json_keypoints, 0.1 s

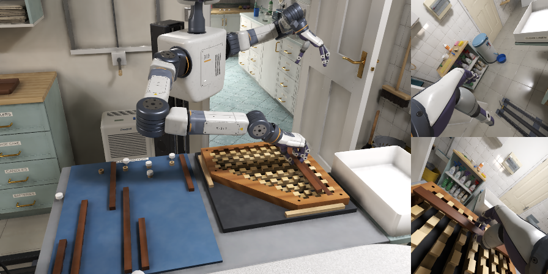R 603 -176 75, 23 19 -95, 63 72 30, 13, tips 16 34 124, 24 62 125, 6 61 125, -10 43 56, -22 42 51. L 451 300 279, 1 0 -100, -96 -30 0, 96, tips 15 12 123, 21 -106 124, 4 -106 125, -13 -107 122, -28 -104 102. Base. Camera 921 -1163 700, -51 72 -48, 81 58 1
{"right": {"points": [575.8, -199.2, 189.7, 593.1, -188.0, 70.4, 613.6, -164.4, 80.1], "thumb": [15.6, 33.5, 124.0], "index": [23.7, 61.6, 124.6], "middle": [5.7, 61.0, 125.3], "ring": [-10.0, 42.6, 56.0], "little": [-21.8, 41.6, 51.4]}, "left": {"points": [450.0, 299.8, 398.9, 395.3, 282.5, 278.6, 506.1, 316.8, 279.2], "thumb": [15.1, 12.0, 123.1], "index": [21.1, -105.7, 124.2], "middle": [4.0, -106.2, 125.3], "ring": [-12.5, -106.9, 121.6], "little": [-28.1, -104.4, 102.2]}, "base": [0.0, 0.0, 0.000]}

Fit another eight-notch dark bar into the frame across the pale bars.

{"right": {"points": [573.9, -201.1, 181.0, 598.6, -185.3, 64.2, 610.7, -170.7, 70.4], "thumb": [15.6, 51.5, 118.0], "index": [22.7, 54.6, 122.6], "middle": [5.8, 50.0, 120.3], "ring": [-10.5, 42.1, 56.3], "little": [-21.7, 41.6, 50.4]}, "left": {"points": [449.9, 299.9, 398.9, 395.1, 282.6, 278.6, 505.9, 316.9, 279.1]}, "base": [-0.2, -0.2, 0.000]}
